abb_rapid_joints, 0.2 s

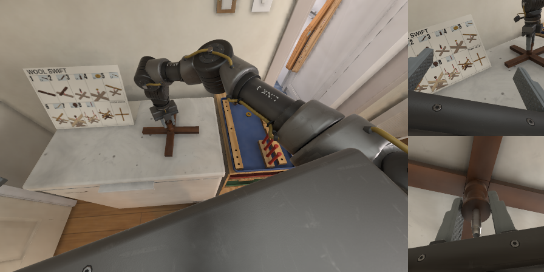R joints 89 -10 -112 52 -72 13 -34, 589 4 921, 0 -1 -100, 15 -99 1, 33. L joints -25 48 56 116 -57 29 -144, 410 480 1144, 77 -63 -8, -61 -68 -41, 110. Torso joints 801. Base. Head -19 57. Camera 117 -22 1483, 52 -18 -84, -32 -95 0
T_ROB_R: MoveAbsJ [89.2,-10.0,-112.2,52.1,-72.2,12.8,-34.4], vmax, fine, tool0;
T_ROB_R: g_MoveTo 33.5;
T_ROB_L: MoveAbsJ [-25.0,48.4,56.3,115.9,-57.5,28.9,-144.1], vmax, fine, tool0;
T_ROB_L: g_MoveTo 110.0;
Set_torso [800.6];
Set_base [0.0,0.0,0.0];
Set_head [-18.8,57.0];

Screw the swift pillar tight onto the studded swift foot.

T_ROB_R: MoveAbsJ [88.3,-10.2,-110.7,51.0,-73.3,11.0,-8.1], vmax, fine, tool0;
T_ROB_R: g_MoveTo 29.3;
T_ROB_L: MoveAbsJ [-25.2,48.2,56.0,115.6,-57.3,29.1,-144.7], vmax, fine, tool0;
Set_torso [803.3];
